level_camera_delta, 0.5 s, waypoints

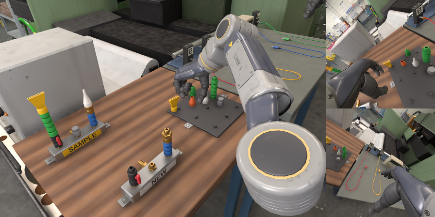R 469 209 690, 0 100 0, -56 0 83, 96, tips 15 -12 123, 21 106 124, 4 106 125, -13 107 122, -28 104 102. L 65 374 559, 0 100 1, 78 1 -63, 39, tips 15 -20 124, 24 -74 126, 7 -74 125, -10 -41 65, -22 -40 59. Base. Camera 1369, -3 60 80, 100 5 0

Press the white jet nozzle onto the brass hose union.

R500500500500500500500 L561530615499500500501t500500500i500500500m500500500r500501500l501501501 B500500500
